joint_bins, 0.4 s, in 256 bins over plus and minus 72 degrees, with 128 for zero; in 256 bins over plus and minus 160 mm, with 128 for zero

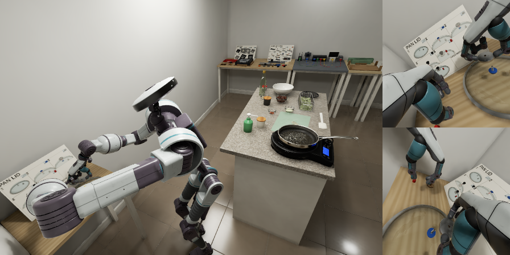R joints 53 42 -28 117 37 -85 30, 693 -220 941, -1 0 -100, 98 18 -1, 27, tips 25 25 134, 25 90 135, 9 56 79. L joints 126 27 -121 96 78 -31 35, 775 -39 959, 0 0 -100, -72 70 0, 34, tips 21 -31 153, 33 -85 155, 9 -85 154. Torso joints 479. Base. Camera 161 872 1861, -21 -82 -54, -95 31 -10

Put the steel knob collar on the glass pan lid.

131 124 125 127 126 125 129 26 128 128 128 128 128 128 128 128 128 128 128 128 128 128 128 128 74 128 128 128 128 128 128 128 128 128 128 128 128 128
